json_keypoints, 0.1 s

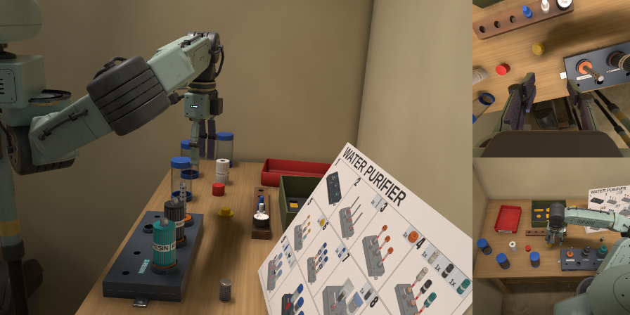R 565 52 164, 0 0 -100, -50 -87 1, 58. Base. Camera 437 -935 459, 20 94 -29, 98 -20 4
{"arm": {"points": [565.3, 53.0, 284.1, 584.1, 86.2, 163.9, 545.5, 18.7, 164.3]}, "base": [0.0, 0.0, 0.000]}

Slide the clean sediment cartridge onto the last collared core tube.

{"arm": {"points": [585.7, 104.1, 277.6, 605.1, 138.0, 157.7, 566.6, 70.5, 157.6]}}
